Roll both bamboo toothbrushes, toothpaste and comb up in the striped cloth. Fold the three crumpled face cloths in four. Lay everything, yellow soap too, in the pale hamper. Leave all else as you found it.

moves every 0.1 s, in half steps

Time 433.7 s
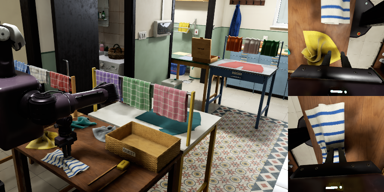C520 R396703554500600500561500579011e456601526 L345689583501600500438500421031e282592609

hold
R500498496500500500497
hold
R501498498500500500497
hold
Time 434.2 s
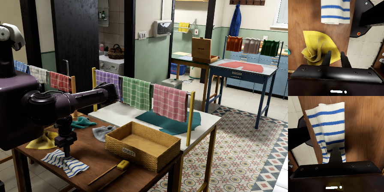C520 R396703553500600500561500579000e456601526 L345689582501600500438500421031e282592609

R506498494500500500526 L507502495500500500509
R516496484 L523508488
R525496477502500501540 L536512482500500500519
R526496476502500501540 L542514480
R527494474500500500540 L542514480502500501528
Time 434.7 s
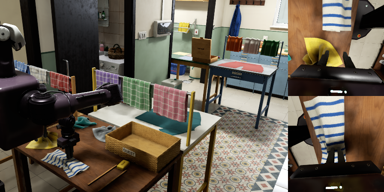C520 R402702549500600500561500579016e460600522 L353692579500600500438500421054e294592614

R524494475500500500540 L539514481
R523494476500500500540 L539514481500500500510
R525494477500500500532 L539514481
R525496477500500500524 L537514480500500500507e557504505
R522500478 L533514482e552506502
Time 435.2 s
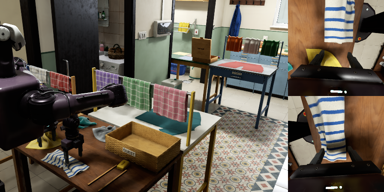C520 R408701543500600500561500579076e466598514 L363696575500600500438500421077e312594617

R520504482500500500508 L530514485500500500507e544508500
R517506482e511494481 L527514486
R517504482500500500507 L527516486500500500506
R517504482 L527516486
R518506481500500500507 L527516486500500500507
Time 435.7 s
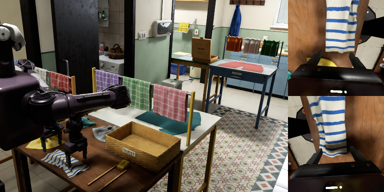C520 R414702539500600500561500579097e470597508 L371701571499600500438500421096e324597617

R519504483 L529514487
R515504486 L523512488
hold
L501500498
hold
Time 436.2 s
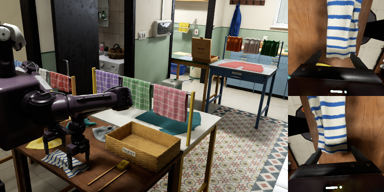C520 R416703536499600500561500579098e472597504 L376703569499600500438500421097e330599616

R498498499
hold
hold
R501498498
hold
